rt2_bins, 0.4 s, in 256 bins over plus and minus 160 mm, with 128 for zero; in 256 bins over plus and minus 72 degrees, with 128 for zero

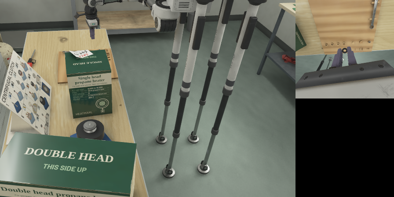R 649 -203 221, 1 -1 -100, 25 -97 1, 17. Base. Camera 556 1378 1035, -14 -76 -64, -99 13 6

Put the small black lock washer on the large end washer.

0 129 192 174 128 128 141 237 128 128 128
